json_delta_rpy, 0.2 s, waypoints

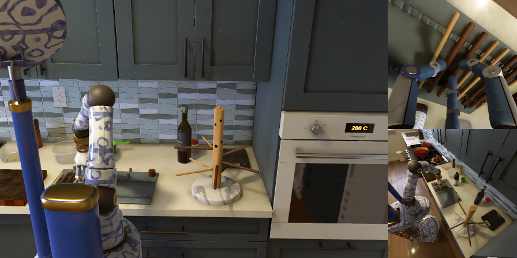R 421 178 63, 1 -1 -100, -1 100 -1, 26, tips 0 -21 147, 18 11 147, -18 10 146. Base. Camera -969 -372 906, 92 5 -38, 6 -100 1

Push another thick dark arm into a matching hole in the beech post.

{"arm": {"position": {"x": 18.2, "y": -1.5, "z": -22.5}, "rotation": {"roll": 0.0, "pitch": 0.0, "yaw": -0.1}, "thumb": {"thumb_x": 0.0, "thumb_y": 0.1, "thumb_z": 0.0}, "index": {"index_x": 0.1, "index_y": 0.0, "index_z": 0.0}, "middle": {"middle_x": -0.1, "middle_y": 0.0, "middle_z": 0.0}}}
